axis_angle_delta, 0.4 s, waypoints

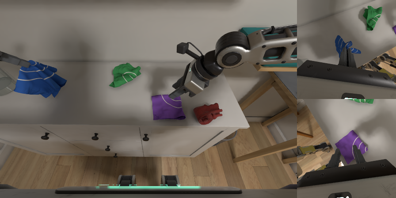R 397 -95 941, 17 44 -88, 93 -37 0, 40. L 471 444 1004, 43 -34 -84, -61 -79 1, 2. Base. Head 0 54. Camera 113 0 1285, 58 0 -81, 0 -100 0

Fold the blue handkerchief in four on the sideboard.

left position: 1.1 5.1 -0.4; rotation: -0.08 -0.24 -0.97 8.0; gripper: 0.3
